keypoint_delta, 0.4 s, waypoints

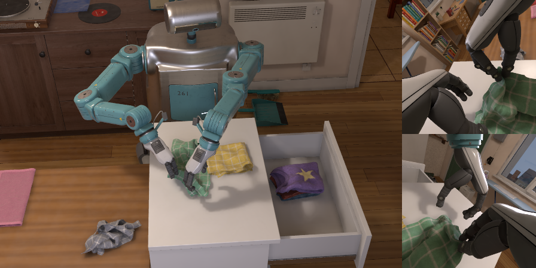R -118 1311 1348, 27 96 3, 44 -9 -90, 0, tips 16 38 125, 22 52 126, 4 53 126. L -38 1309 1316, 4 98 19, 58 -18 79, 60, tips 15 -9 124, 21 -84 125, 4 -84 125. Base. Camera 1600, -1 65 76, 100 2 0

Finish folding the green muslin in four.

R500474543496501510496503510t500509497i499493498m500497499 L502486509494501493505497507t500493500i500505500m500504500 B500500500
